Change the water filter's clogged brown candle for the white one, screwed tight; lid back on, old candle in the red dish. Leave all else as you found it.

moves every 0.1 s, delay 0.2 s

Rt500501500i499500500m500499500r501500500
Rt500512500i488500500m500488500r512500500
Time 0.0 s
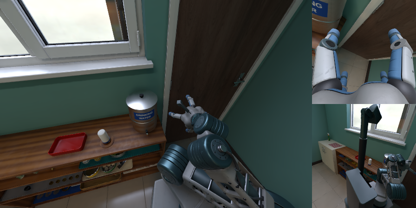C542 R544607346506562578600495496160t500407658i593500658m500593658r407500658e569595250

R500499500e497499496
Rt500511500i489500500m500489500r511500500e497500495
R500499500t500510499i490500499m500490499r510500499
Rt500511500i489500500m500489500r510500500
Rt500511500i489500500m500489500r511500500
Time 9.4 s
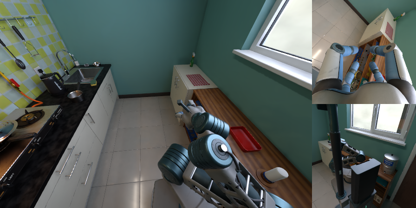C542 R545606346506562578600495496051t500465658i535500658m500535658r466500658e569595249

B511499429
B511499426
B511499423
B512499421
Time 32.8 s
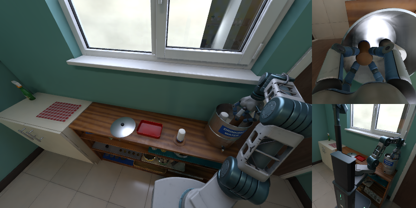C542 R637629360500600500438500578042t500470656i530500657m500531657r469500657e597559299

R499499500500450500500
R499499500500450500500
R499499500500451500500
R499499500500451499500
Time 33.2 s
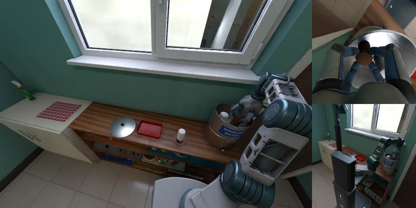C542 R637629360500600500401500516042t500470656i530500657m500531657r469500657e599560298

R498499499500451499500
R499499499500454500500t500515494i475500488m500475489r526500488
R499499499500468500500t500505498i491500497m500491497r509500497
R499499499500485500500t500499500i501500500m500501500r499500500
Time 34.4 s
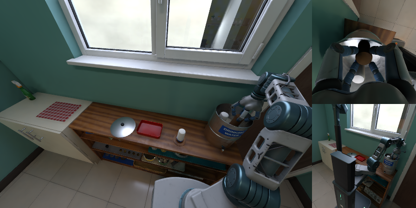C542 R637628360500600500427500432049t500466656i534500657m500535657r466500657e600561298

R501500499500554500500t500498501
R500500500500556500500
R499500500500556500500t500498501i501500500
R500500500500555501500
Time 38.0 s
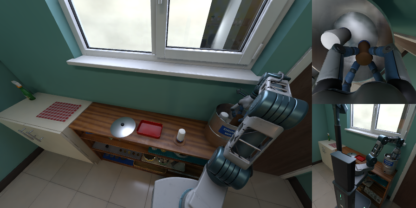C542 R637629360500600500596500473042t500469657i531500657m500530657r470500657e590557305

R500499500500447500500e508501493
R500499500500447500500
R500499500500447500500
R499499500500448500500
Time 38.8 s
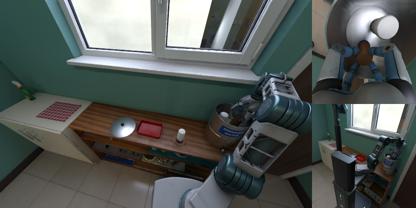C542 R637629360500600500524500597042t500470657i531500657m500530657r470500657e595558301

R499499499500447500500
R499499499500447500500
R499499499500447500500
R499499499500447500500
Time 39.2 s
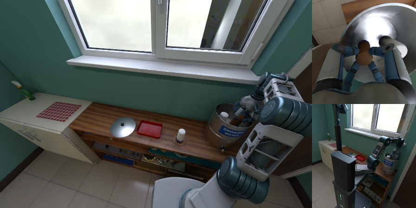C542 R637629360500600500456500590042t500470657i531500657m500530657r470500657e596559300

R499499499500447500500
R499499499500448499500
R499499499500448499500
R500499499500447500500e506504496
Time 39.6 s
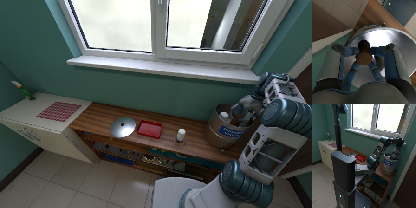C542 R637629360500600500402500522042t500470657i531500657m500530657r470500657e598560298

R500499499500447500500
R500499499500450500500t500517493i475501488m500475488r526501488
R500499499500467500500t500506498i491500497m500491497r509500497
R500499499500484500500t500499500i501500500m500501500r499500500
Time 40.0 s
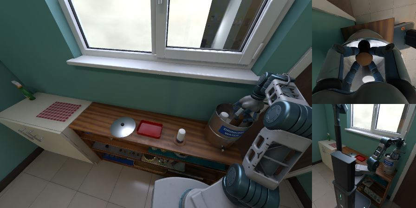C542 R637629360500600500416500446042t500469657i531500657m500530657r470500657e600561298

Rt500497500i503500500m500503500r497500500
Rt500497500i503500500m500503500r497500500
hold
hold
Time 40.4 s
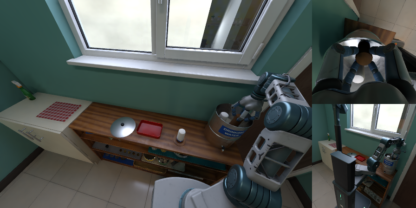C542 R637629360500600500430500428047t500466657i534500657m500533657r467500657e601561297

R500496500500508500500
R500493500500519500500m500501500
R500495500500534500500r499500500
R499499501500548500500t500499500i501500500m500501500
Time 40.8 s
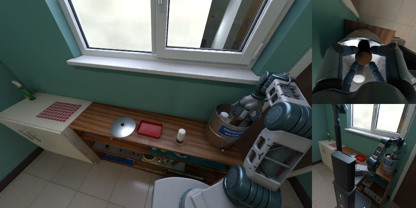C542 R637627359500600500421500438050t500465657i535500657m500534657r465500657e600561297

R500500501500554500500m500501500
R500499500500555500500t500499500m500501500r499500500
R500500500500556500500m500501500e498499501
R500500500500556500500
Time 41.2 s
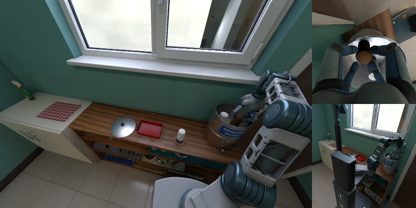C542 R637627360500600500400500500052t500464657i536500657m500535657r465500657e599560298

R500500500500555500500
R499500500500555500500
R499500500500556501500
R500500500500556501500
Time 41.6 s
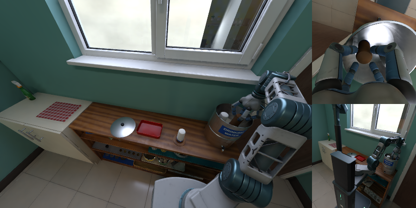C542 R637627360500600500441500581053t500464657i536500657m500536657r464500658e597559299

R501500500500555500500
R500500500500555500500
R500500500500555500500
R500500500500555500500
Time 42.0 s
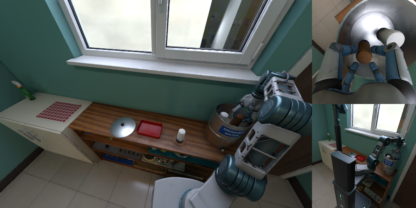C542 R637627360500600500510500600053t500464657i536500657m500536657r464500658e595558300

R500500500500556500500
R500500500500556501500
R500500500500555501500e498500503
R500500500500555500500
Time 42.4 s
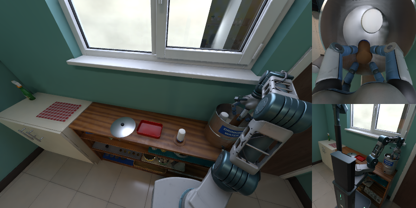C542 R637627360500600500581500559053t500464657i536500657m500536657r464500658e593557302

R500500500500555500500
R500500500500556500500
R500501500500556500500
R500501500500555500500
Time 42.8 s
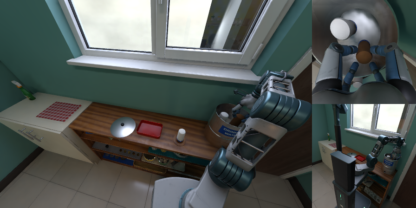C542 R637627360500600500598500480053t500464657i536500657m500536657r464500658e591557304

R499501500500555500500
R500501500500553500500
R500503500500541500500
R500505500500525500500t500505500i496500500m500495500r505500500
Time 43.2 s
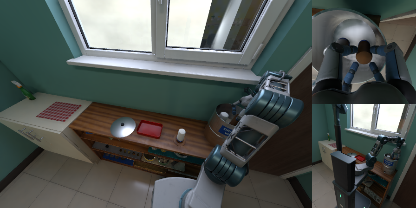C542 R637628360500600500551500414053t500464657i536500657m500536657r464500658e588557307

R500504500
Ri496500500m500495500r505500500
R500500500500496500500t500499500i501500500m500499500r502500500
R500501500500490500500t500508497i488500496m500487495r513500495
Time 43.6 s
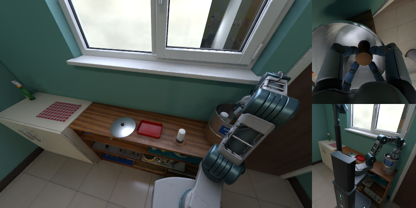C542 R637629360500600500522500402047t500467658i533500657m500533658r467500658e587557308

R500501500500473499500t500517493i475500489m500475489r525500489e505499495
R500500500500456499500t500524489i466500482m500466482r534500482
R500499500500449500500t500522490i467500483
R500499500500448500500
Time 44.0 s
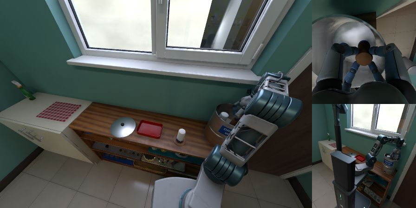C542 R637629360500600500549500413044t500469657i532500657m500531657r469500657e588557307

R500499500500447500500
R500499500500446500500
R500499500500447500500
R500499500500447500500
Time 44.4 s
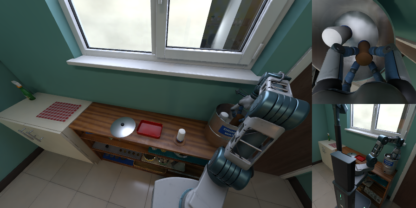C542 R637629360500600500599500483043t500469656i531500657m500531657r469500657e590557305

R500499500500447500500
R500499500500447500500
R499499500500447500500
R499499500500447500500
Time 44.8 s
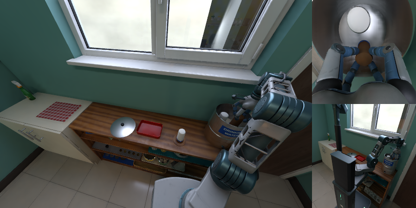C542 R637629360500600500581500559043t500469656i531500657m500531657r469500657e592558303

R499499500500447500500
R499499499500447500500e508502494
R499499499500447500500
R499499499500447500500
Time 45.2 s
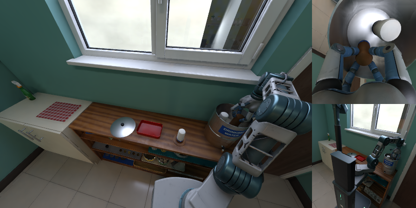C542 R637629360500600500515500599043t500469656i531500657m500531657r469500657e595558301

R499499499500447500500
R499499499500447500500
R499499499500447500500
R499499499500447500500
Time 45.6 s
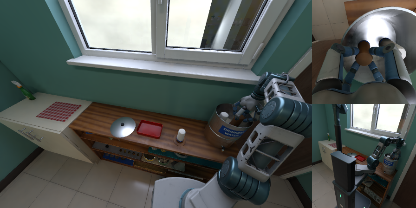C542 R637629360500600500439500580043t500469656i531500657m500531657r469500657e597559299

R499499499500447500500
R500499499500448499500
R500499499500448499500
R500499499500447500500
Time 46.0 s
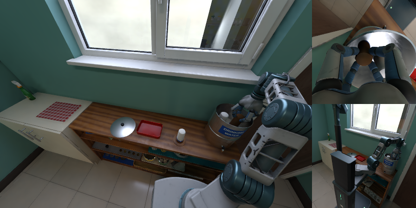C542 R637629360500600500401500512043t500469656i531500657m500531657r469500657e598560298

R500499499500447500500
R500499499500450500500t500516494i475500489m500475488r525500488
R500499499500466500500t500506498i491500497m500491497r509500497
R500499499500484500500t500499500i501500500m500501500r499500500
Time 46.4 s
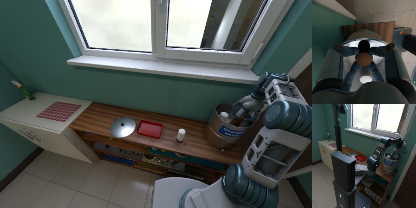C542 R637629360500600500421500439043t500469656i531500657m500531657r469500657e600561298

Rt500497500i503500500m500503500r497500500
hold
hold
hold
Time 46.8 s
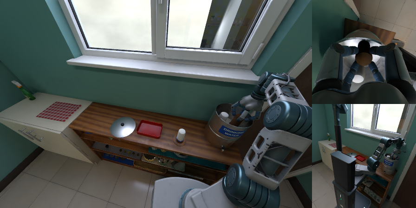C542 R637629360500600500430500428049t500466657i534500657m500534657r466500657e600561298

R500496500500508500500
R500493500500519500500
R500495500500534500500t500501500e500500499
R499498501500547500500t500500501m500501500r499500500
R500500500500553500500t500499500i501500500m500502500
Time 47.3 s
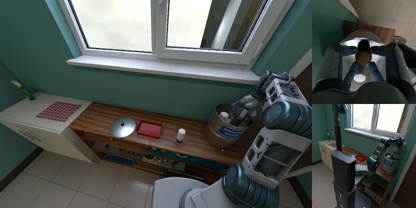C542 R637627359500600500421500439049t500466657i534500657m500534657r466500657e600560298

R500500501500555500500t500498500r498500500
R500500500500555500500i502500500
R500500500500554500500
R499500500500554500500
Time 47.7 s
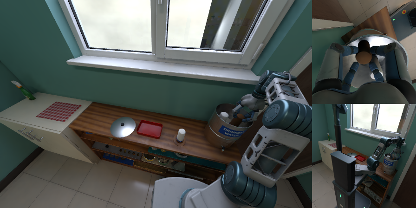C542 R637627360500600500400500510051t500465657i535500657m500535657r465500657e599560298

R499500500500555500500
R500500500500555500500
R500500500500554500500
R500500500500554501500
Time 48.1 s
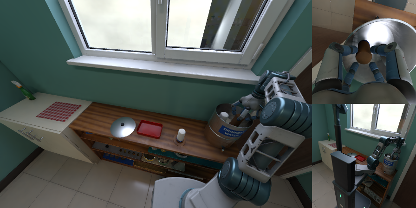C542 R637627359500600500439500579053t500464657i536500657m500536657r464500657e596558299

R500499500500555500500
R500499500500555500500e497499502
R500500500500554500500
R501500500500554500500
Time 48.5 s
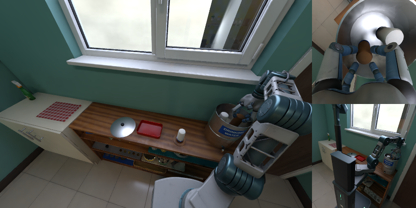C542 R637627360500600500517500599053t500464657i536500657m500536657r464500657e594558301

R500500500500555500500
R499500500500555500500
R500500500500554500500
R500500500501554500500
